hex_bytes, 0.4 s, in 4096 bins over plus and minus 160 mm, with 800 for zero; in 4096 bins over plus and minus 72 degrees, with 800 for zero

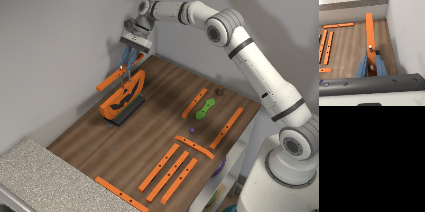R -125 942 1098, -41 71 -58, -82 0 58, 19. Base. Camera 1168, 0 73 68, 100 0 0

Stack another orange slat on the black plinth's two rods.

6217F79E08047F57FEEB1800800800
